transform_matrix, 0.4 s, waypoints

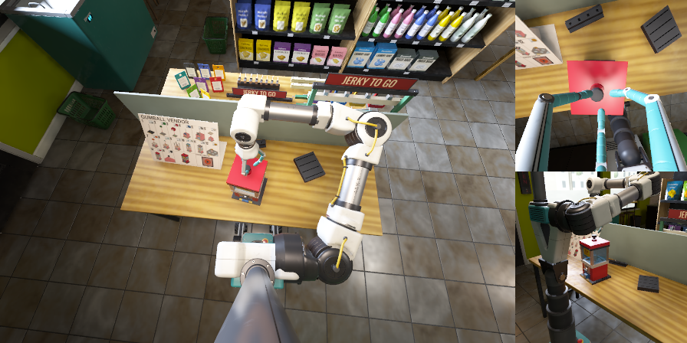R 381 48 359, 0 0 -100, -69 -72 0, 39, tips 0 -26 199, 22 13 199, -22 13 199. Base. Camera 59 -1 1126, 36 1 -93, 3 -100 0
matrix: 0.725 -0.689 -0.002 0.381 -0.689 -0.725 0.003 0.048 -0.003 0.000 -1.000 0.359; gripper: 0.039; thumb: 0.000 -0.026 0.199; index: 0.022 0.013 0.199; middle: -0.022 0.013 0.199
base: 0.000 0.000 0.000

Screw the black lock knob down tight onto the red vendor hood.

matrix: 0.725 -0.689 -0.004 0.369 -0.689 -0.725 0.002 -0.043 -0.004 0.001 -1.000 0.375; thumb: 0.000 -0.025 0.199; index: 0.022 0.012 0.199
